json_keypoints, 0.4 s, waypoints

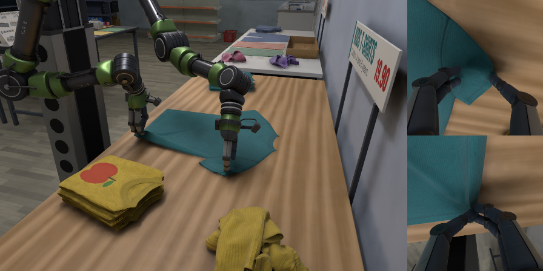R 241 -131 42, 0 -9 -100, -1 -100 9, 0, tips 0 -7 144, 12 4 146, -12 4 145. L 576 -222 29, 0 0 -100, 9 -100 0, 50, tips 0 34 146, 12 -34 147, -12 -33 146. Base. Camera 716 -988 504, -24 86 -45, 96 28 0
{"right": {"points": [241.0, -120.7, 161.1, 241.3, -121.2, 40.6, 241.2, -141.1, 42.4], "thumb": [0.0, -6.9, 143.8], "index": [11.5, 4.5, 145.7], "middle": [-11.5, 3.8, 145.3]}, "left": {"points": [576.0, -222.4, 149.5, 578.7, -257.3, 29.4, 572.6, -187.3, 29.5], "thumb": [0.0, 34.2, 145.8], "index": [11.5, -33.7, 146.8], "middle": [-11.5, -32.6, 146.3]}, "base": [0.0, 0.0, 0.000]}

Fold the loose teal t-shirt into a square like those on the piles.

{"right": {"points": [240.8, -120.6, 161.0, 241.2, -121.1, 40.6, 241.0, -141.0, 42.3], "thumb": [0.0, 22.5, 124.0], "index": [11.5, -20.1, 131.6], "middle": [-11.5, -19.9, 131.4]}, "left": {"points": [575.8, -223.6, 135.5, 578.1, -258.3, 15.4, 572.7, -188.5, 15.6], "thumb": [0.0, 34.1, 145.9], "index": [11.5, -34.1, 147.0], "middle": [-11.5, -32.8, 146.2]}, "base": [0.0, 0.1, 0.000]}
